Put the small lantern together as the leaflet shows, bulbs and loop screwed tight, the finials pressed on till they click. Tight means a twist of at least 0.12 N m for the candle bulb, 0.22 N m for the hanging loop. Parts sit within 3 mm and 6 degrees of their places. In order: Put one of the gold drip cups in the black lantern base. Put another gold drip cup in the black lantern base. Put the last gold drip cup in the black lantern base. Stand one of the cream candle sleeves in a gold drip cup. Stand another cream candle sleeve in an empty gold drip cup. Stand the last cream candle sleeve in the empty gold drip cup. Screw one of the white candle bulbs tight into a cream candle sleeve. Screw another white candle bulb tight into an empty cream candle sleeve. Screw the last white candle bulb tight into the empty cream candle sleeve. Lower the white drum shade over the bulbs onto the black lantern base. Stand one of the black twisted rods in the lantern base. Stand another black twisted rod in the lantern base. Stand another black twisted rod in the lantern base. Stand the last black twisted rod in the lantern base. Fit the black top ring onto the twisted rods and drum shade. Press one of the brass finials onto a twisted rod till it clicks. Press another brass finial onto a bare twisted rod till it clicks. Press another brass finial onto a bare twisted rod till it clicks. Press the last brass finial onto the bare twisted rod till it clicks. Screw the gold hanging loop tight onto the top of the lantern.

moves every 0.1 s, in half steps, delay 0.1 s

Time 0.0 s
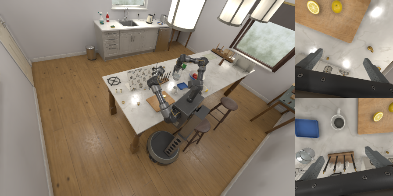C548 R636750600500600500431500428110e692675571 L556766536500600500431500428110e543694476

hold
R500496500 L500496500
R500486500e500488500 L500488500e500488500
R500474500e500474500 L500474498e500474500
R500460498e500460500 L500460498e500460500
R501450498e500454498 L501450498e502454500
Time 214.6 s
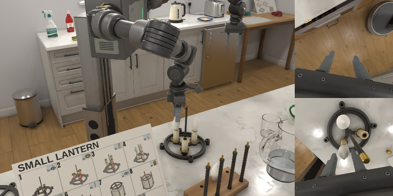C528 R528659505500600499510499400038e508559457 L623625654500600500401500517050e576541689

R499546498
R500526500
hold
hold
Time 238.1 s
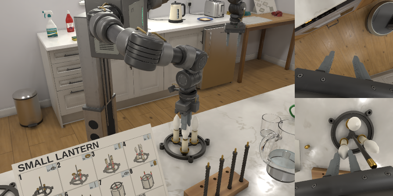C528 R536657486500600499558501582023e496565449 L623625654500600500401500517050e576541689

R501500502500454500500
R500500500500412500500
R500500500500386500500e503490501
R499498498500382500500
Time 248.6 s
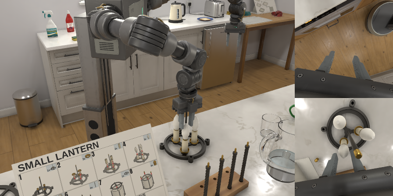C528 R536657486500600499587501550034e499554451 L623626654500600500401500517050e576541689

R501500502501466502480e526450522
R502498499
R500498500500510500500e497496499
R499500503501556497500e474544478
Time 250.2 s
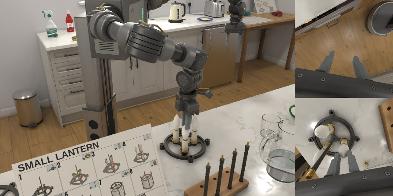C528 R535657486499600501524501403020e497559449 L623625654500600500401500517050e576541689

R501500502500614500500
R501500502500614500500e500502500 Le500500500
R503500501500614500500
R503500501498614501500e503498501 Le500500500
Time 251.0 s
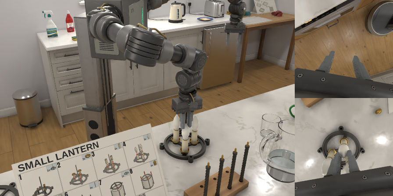C528 R536657486500600500404500473019e496562449 L623625654500600500401500517050e576541689

R500502500500616500500
R500502500500614500500
R500502500500598500500
R500500500500558500500e504498500
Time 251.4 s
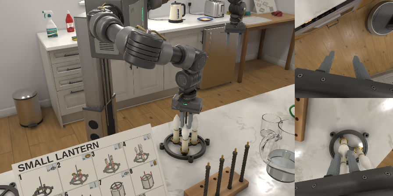C528 R536657486501600500412501548019e495563448 L623625654500600500401500517050e576541689

hold
R500500500500502500500
hold
R500500500500500500518
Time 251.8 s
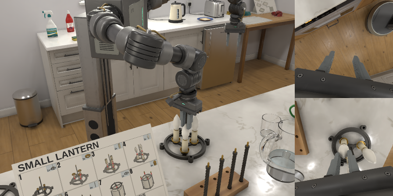C528 R536657486501600500427501569019e495563449 L623626654500600500401500517050e576541689

hold
R500500500500496500500
R500500500500464500500
R500500500500422500500
R500500500500392500500
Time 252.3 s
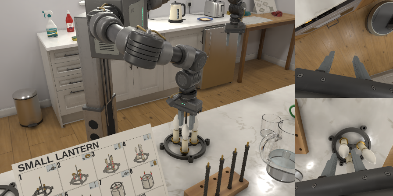C528 R536657486501600500422501563037e495563449 L623625654500600500401500517050e576541689

R501500502500384500500
R501500502500382500500e504488500
R500500500500382500500
R499500498499382498500
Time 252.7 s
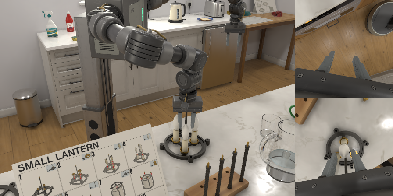C528 R536658487500600500400500492037e496562449 L623625654500600500401500517050e576541689

R498500501502382499500
R498500501500382500500e502490499
R500498500500382500500
R500498500500382500500e508484505
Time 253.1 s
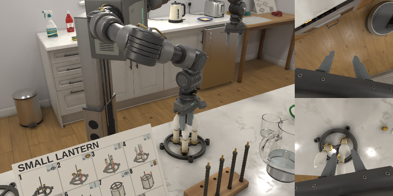C528 R536658487500600501436501423037e496561449 L623625654500600500401500517050e576541689

R500500500500382500500
R500500500502382499500
R500500500502382499500
R499500498500382500500e505486502
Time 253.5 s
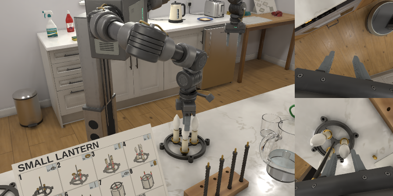C528 R536657487500600501512501401037e497559450 L623626654500600500401500517050e576541689

R500500500500382500500
R500500500500382500500
R498500501500382500500
R500498500502384499500
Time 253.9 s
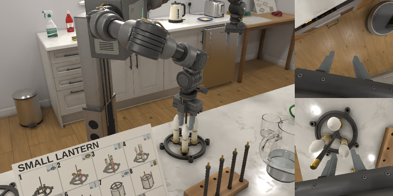C528 R536658486499600500580501440037e499557451 L623625654500600500401500517050e576541689

R500498500502384499500e497504499
R500500500500382500500
R497502499500386500500
R499516498500418500500
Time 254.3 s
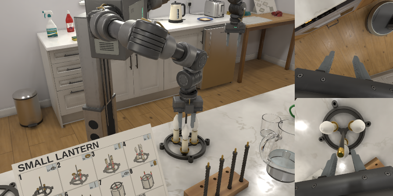C528 R536657486499600500599501515037e499557451 L623626654500600500401500517050e576541689

R500536500500462500500
R501550502500490500500
R500552500
R500536500
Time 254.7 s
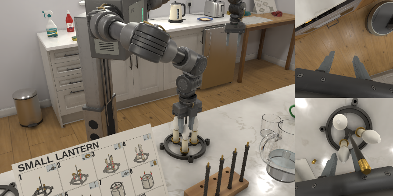C528 R536663486499600499587501550037e500560451 L623625654500600500401500517050e576541689

R498516501
hold
R498500501500500500489
hold
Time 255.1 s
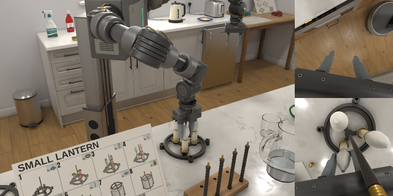C528 R536668486499600499587501550037e501563452 L623625654500600500401500517050e576541689

hold
hold
R502500499500504500500
R502500499500530500500
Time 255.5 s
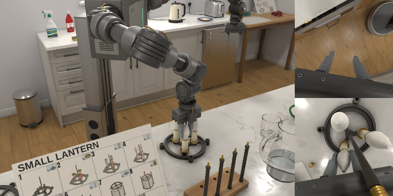C528 R535668486499600500587501550031e501563452 L623625654500600500401500517050e576541689

R502500499500562500500
R502500499500586500500e497504497 Le500498500
R502500499500592500500
R500498500500592500500
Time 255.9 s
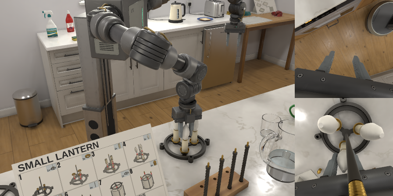C528 R535668487499600500598501517031e500564451 L623625654500600500401500517050e576541689

R500498500500592500500
R500498500498574501500
R500498500498546501500
R500498500500530500500
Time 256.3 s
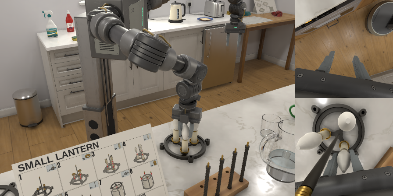C528 R536668487499600500592501460031e499566451 L623626654500600500401500517050e576541689

R500498500500526500500
R500498500500524500500
R500498500500524500500
R500498500500518500500
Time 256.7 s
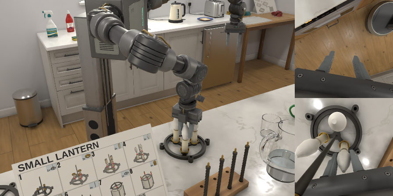C528 R536668486499600500583501444032e499567450 L623625654500600500401500517050e576541689

hold
hold
hold
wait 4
R500498500500504500510
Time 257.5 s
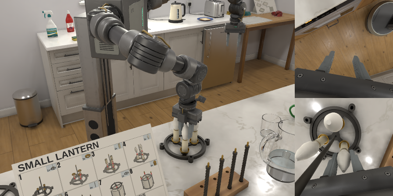C528 R536668486499600500579501439031e498567450 L623625654500600500401500517050e576541689

R500498500500504500505
R498498501500502500500
hold
hold
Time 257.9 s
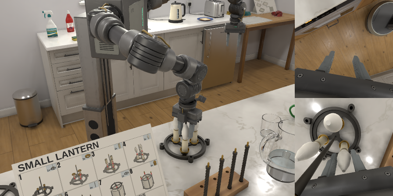C528 R536668487499600500578501438036e498567450 L623626654500600500401500517050e576541689

hold
R500490500 L497500493500500500488
R500466500e497474499 L489500472496502501500e501492491
R502438499e494456496 L478498446494502502500e503488484
R503416497e489444493 L466498421492504501500e505490479
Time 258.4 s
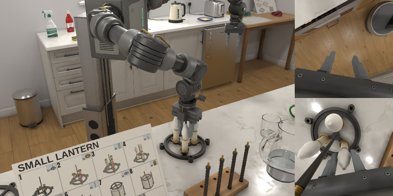C528 R536665487499600500578501438036e498565450 L623626652500600499401500517038e576540688

R511406489499504498500 L458498400488506502500
R531410473500514500500 L455498391487506505500
R552424457500524500500 L456498388487506505500
R568436447501528502500e514452514 L455500387488506502500
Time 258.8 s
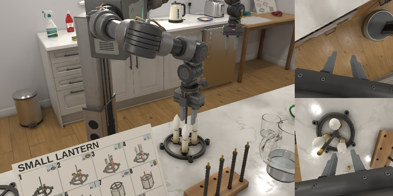C528 R538648484500600500576500435036e495555449 L615625634498600493402499520038e577539683

R572444443498528501500e523448521 L457502390488506502500
R574444442498530501500e529452525 L457500390487506505500
R571442443500530500500 L454496389487506505500
R567444445500528500500 L454496389487504505500
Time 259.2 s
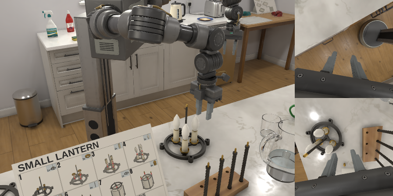C528 R552636473500600500562500422036e499545452 L607625612495599485403499524038e580541674

R560452450499524498500 L454498389486504503500
R549464460497520499500e530476527 L456500388486506503500
R532476473498514501500e524474525 L454500389486506503500
R517486487 L454496389487506505500
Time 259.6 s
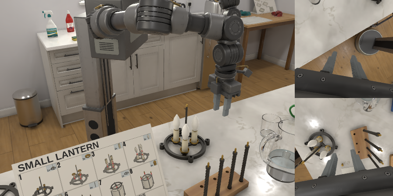C528 R563627463500600501547501412036e505541457 L597625590492597477404499528038e582544663

L455498391487506505500
R500498500499500498500 L454496389488506502500
L454498389488506502500
L454498389486506503500
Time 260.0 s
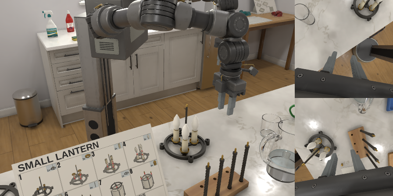C528 R566625462500600500545500411036e507539459 L588625569488594469405498532038e582546649

L454498389486506503500
L455496393486504503500
R499500503 L455496393488504502500
L458498400488504502500
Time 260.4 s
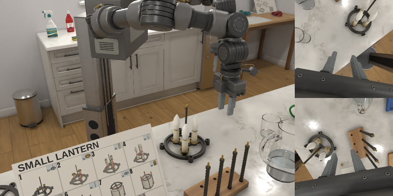C528 R566625462500600500545500411036e507539459 L579624547485591462407499536038e580550633

L463498413490504502500
L474500437493504503500
L486498463494502502500
L494498485
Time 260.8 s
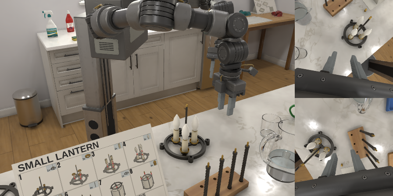C528 R565625461500600500545500411036e507539459 L572624529482588457408499538038e576552621

L499498498497500499500
hold
hold
hold
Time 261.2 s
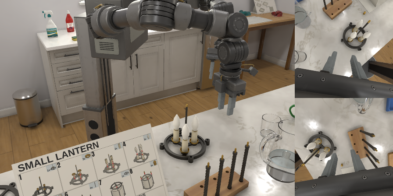C528 R566625462500600500545500411036e507539459 L571624527481588456408500539038e575553619

hold
R500500500
R500500500
hold
hold
